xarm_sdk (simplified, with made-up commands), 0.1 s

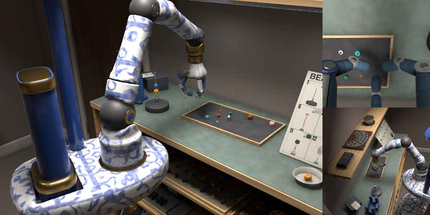R 467 210 102, 0 0 -100, 18 98 0, 24, tips 0 -20 132, 18 10 132, -18 10 132. Base. Camera -231 -987 694, 37 83 -42, 90 -43 -5
arm.set_servo_cartesian([466.8, 209.6, 102.2, -179.9, -0.3, 169.8])
arm.set_gripper_position(146)
arm.move_thumb(0.0, -19.9, 132.2)
arm.move_index(17.7, 10.1, 132.4)
arm.move_middle(-17.6, 10.1, 132.3)
base.move(0.0, 0.0, 0.0)

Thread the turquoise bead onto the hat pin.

arm.set_servo_cartesian([486.2, 176.4, 72.9, -179.8, 0.1, 169.7])
arm.set_gripper_position(147)
arm.move_index(17.1, 9.9, 132.4)
arm.move_middle(-17.7, 10.1, 132.3)
